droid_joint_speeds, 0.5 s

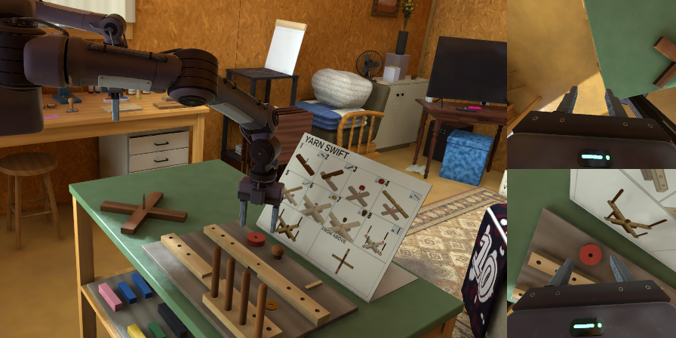R joints 87 23 -122 54 -61 16 86, 607 -247 66, 1 -1 -100, 65 -76 1, 70. L joints 111 70 -117 102 -81 5 103, 448 387 205, 0 0 -100, -30 -95 0, 52. Torso joints 839. Base. Camera -63 -1128 647, 55 76 -36, 83 -56 9

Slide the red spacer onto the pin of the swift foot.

[-0.17, -0.11, -0.02, -0.23, 0.10, 0.02, -0.05, 0.36, 0.00, 0.00, 0.00, 0.00, 0.00, 0.00, 0.00, 0.53, 0.000, 0.000, 0.000, 0.000]
